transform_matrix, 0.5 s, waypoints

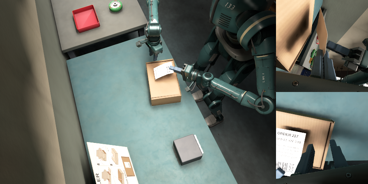R 465 -45 171, 7 0 -100, 20 -98 1, 33. L 393 62 152, 66 -74 -13, 17 -3 98, 0. Base. Camera 712 774 1290, -7 -49 -87, -94 31 -10
right matrix: 0.976 0.203 0.074 0.465 0.204 -0.979 0.002 -0.045 0.073 0.014 -0.997 0.171; gripper: 0.033
left matrix: 0.736 0.171 0.655 0.393 0.668 -0.028 -0.743 0.062 -0.109 0.985 -0.134 0.152; gripper: 0.000
base: 0.000 0.000 0.000

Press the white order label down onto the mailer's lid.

right matrix: 0.976 0.203 0.074 0.477 0.204 -0.979 0.002 0.015 0.073 0.014 -0.997 0.145
left matrix: 0.736 0.170 0.655 0.395 0.668 -0.028 -0.744 0.061 -0.108 0.985 -0.135 0.114
